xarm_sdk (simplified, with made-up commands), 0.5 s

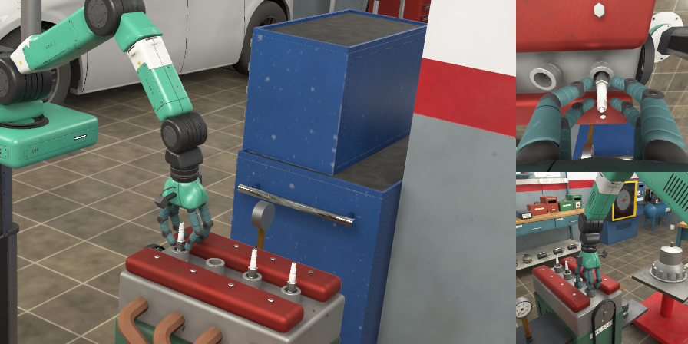R 600 -33 972, 0 12 -99, -100 0 0, 26, tips 18 -21 147, 18 21 147, -18 20 146, -18 -20 146. Camera 1584 -1434 1754, -47 81 -34, 84 53 9
arm.set_servo_cartesian([600.2, -32.9, 972.4, 180.0, 6.9, -90.2])
arm.set_gripper_position(175)
arm.move_thumb(18.0, -20.6, 146.8)
arm.move_index(18.4, 21.4, 147.0)
arm.move_middle(-18.4, 19.9, 146.4)
arm.move_ring(-18.4, -20.0, 146.4)

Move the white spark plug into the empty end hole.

arm.set_servo_cartesian([586.1, -40.5, 971.7, 180.0, 6.9, -35.9])
arm.set_gripper_position(173)
arm.move_thumb(18.1, -20.4, 146.9)
arm.move_index(18.4, 21.8, 147.1)
arm.move_middle(-18.4, 20.5, 146.6)
arm.move_ring(-18.4, -20.5, 146.5)
